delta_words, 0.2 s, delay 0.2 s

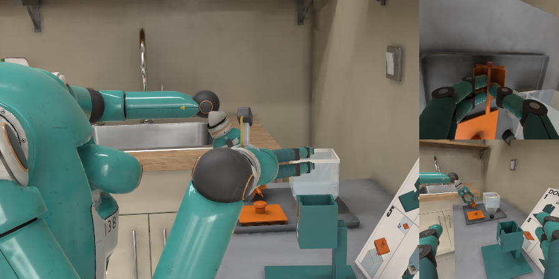R 75 250 937, 27 17 95, 96 -7 -26, 126, tips 0 -75 146, 12 74 147, -12 74 147. L 98 467 1570, 49 87 7, 87 -49 9, 0, tips 0 7 145, 12 -8 146, -12 -8 146. Base. Camera 529, -1 22 97, 100 2 0

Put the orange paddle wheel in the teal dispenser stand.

R right 0 L left 7 up 39 near 2 tipaway 0t500481490i500515492m500515492 B500500500
